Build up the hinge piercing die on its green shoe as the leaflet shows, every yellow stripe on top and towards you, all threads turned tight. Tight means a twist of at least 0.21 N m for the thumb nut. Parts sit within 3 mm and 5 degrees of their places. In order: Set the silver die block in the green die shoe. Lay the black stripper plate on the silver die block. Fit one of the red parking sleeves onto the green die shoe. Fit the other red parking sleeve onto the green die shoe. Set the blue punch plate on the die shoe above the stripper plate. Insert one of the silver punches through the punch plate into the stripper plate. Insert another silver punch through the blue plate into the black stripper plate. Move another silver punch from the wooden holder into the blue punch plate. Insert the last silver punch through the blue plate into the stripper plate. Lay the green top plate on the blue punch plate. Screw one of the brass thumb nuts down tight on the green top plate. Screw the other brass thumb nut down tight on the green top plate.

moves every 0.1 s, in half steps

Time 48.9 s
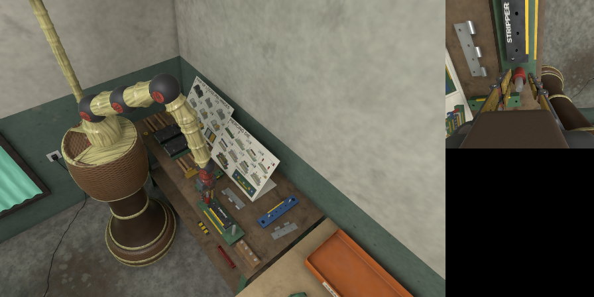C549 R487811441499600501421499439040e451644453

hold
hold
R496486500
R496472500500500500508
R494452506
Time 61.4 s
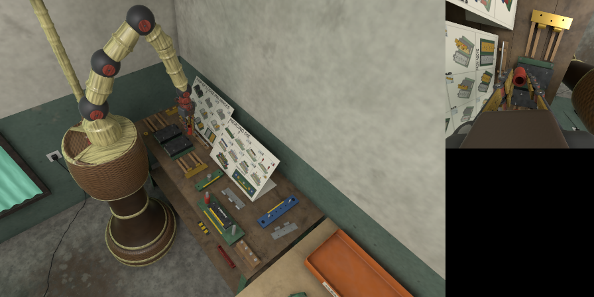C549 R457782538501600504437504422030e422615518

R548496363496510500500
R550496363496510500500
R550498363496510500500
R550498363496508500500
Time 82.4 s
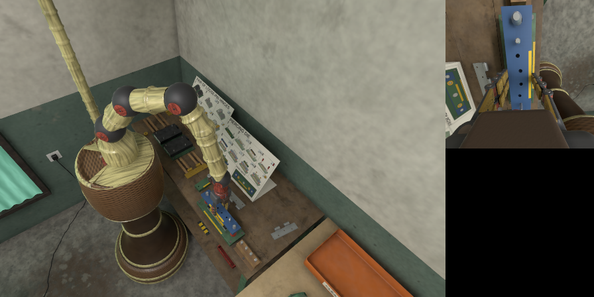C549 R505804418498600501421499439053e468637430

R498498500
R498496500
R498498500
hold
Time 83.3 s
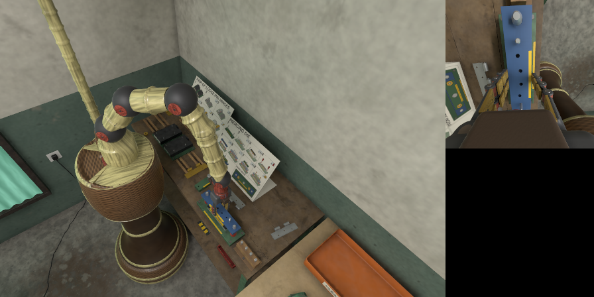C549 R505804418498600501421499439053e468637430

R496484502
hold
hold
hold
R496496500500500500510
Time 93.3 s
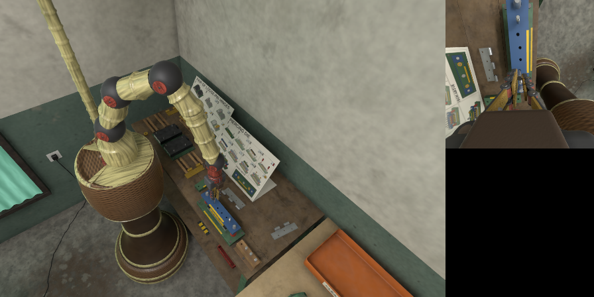C549 R498788428499600500421499439010e457623439

R498508502
R498508500
R496508500
R496508500
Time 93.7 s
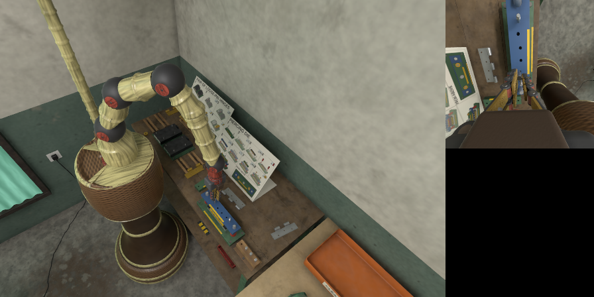C549 R498791428499600500421499439010e459625438

R498508500
R498510502
R498510502
R498510502
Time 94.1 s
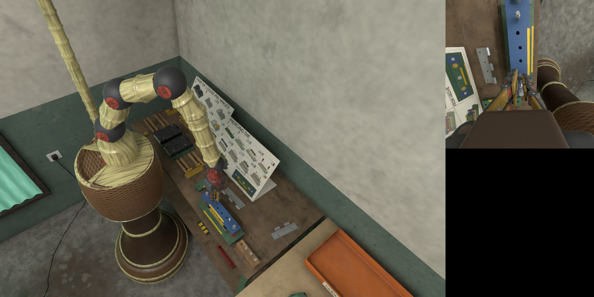C549 R498794428498600500421499439010e460627438

R498508500
R498508500
R498508500
R498510502
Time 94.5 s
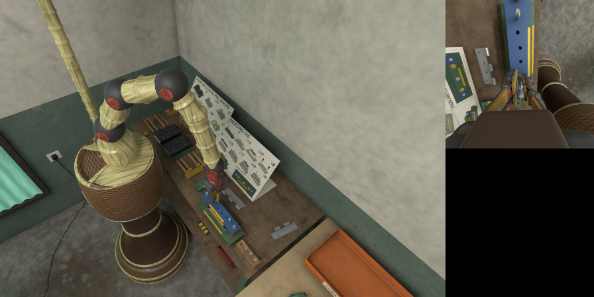C549 R498796428498600500421499439010e462629438

R498510502
R498510502
R498508500
R498508500
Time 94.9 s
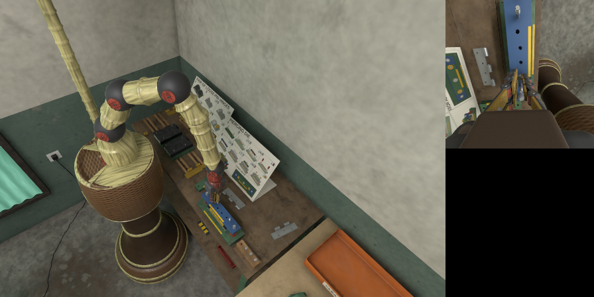C549 R498799428498600500421499439010e463631437

R498508500
R498508502
R498508502
hold
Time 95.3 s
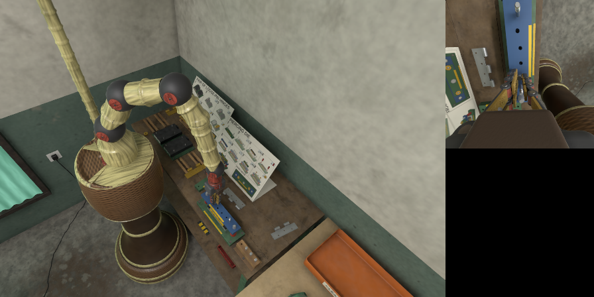C549 R498801428499600500421499439010e465633437

hold
R498496500
hold
hold
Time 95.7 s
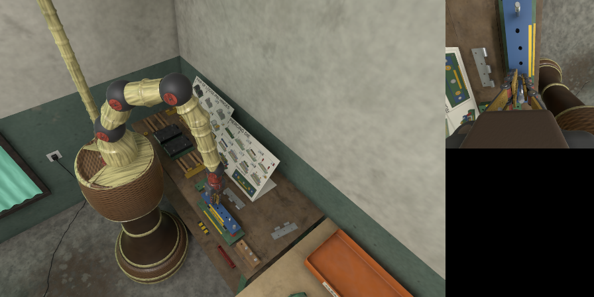C549 R498801428499600500421499439010e464633437

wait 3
R498496502500500500510
R498496502500500500509
hold
R498496502500500498500
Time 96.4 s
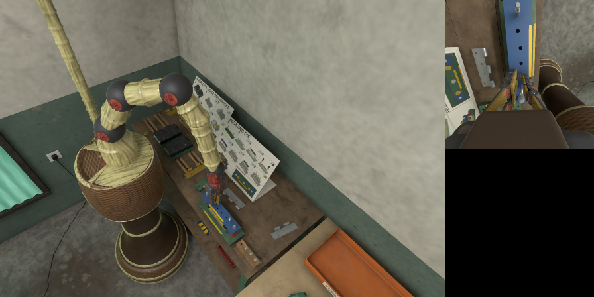C549 R498801428498600500421499439016e465633437

hold
R496498500
hold
hold
hold
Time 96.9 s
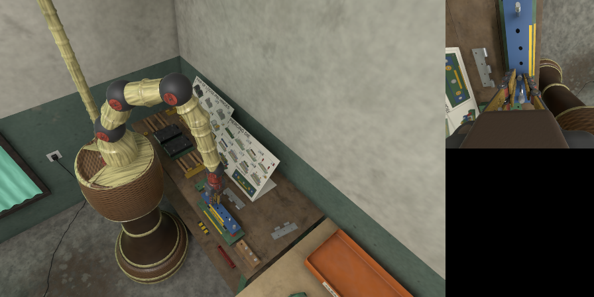C549 R498801428499600500421499439019e464633437

R498484502500500500510
R500468500
R508448488
R515438474
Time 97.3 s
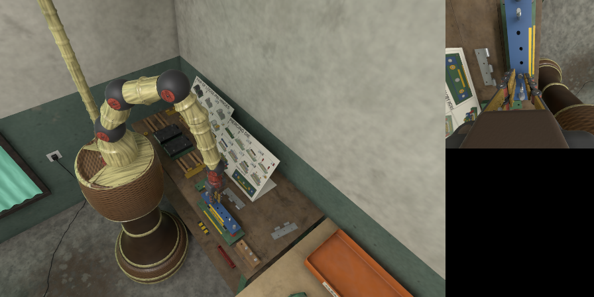C549 R498796428499600500421499439024e462629437

R538442445
R558458420
R573482400
R579498392
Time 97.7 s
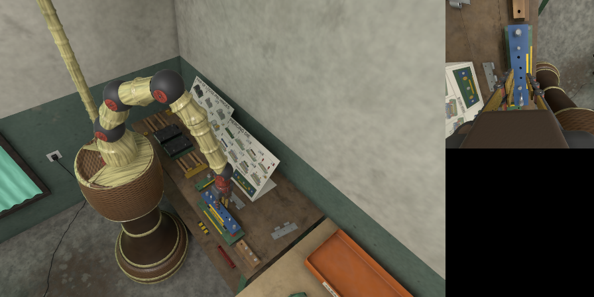C549 R509788413499600501421500439029e460628430

R581506390
R579508392
R575512396
R573520400
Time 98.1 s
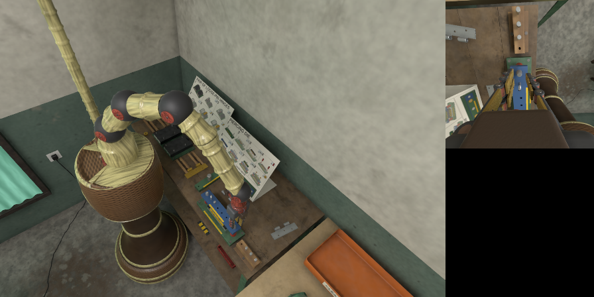C549 R523790394498600501421499439029e466639419

R565532410
R552546428
R533552455
R517548476
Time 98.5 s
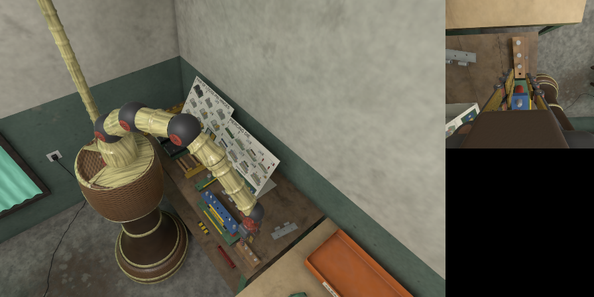C549 R536799376498600501421499439029e473654410

R504536492
R498524498
R498514502
R498508502498500498500
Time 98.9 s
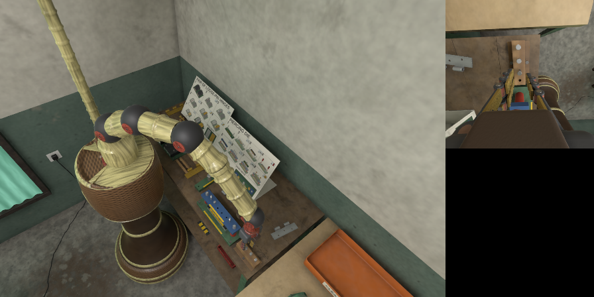C549 R537806375499600500421499439029e474659408

hold
R498498500
hold
hold
